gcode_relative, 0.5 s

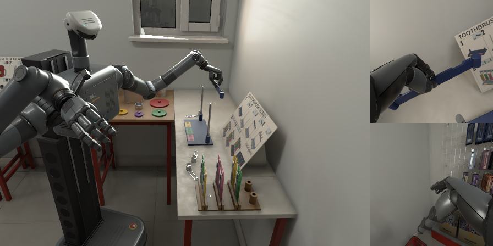R 393 -375 442, 75 10 -65, 45 -80 39, 96, tips 17 -13 122, 29 106 123, 6 107 125, -18 107 121. L 507 650 244, 26 -15 -95, -91 -35 -20, 0, tips 16 -38 123, 24 -54 125, 6 -53 125, -13 -42 57. Base. Camera 723 -864 772, -23 85 -47, 96 28 3

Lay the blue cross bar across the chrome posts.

T2 G91 G1 X-16.4 Y-108.8 Z46.1 A-0.5 B0.3 C-0.8 S0.5
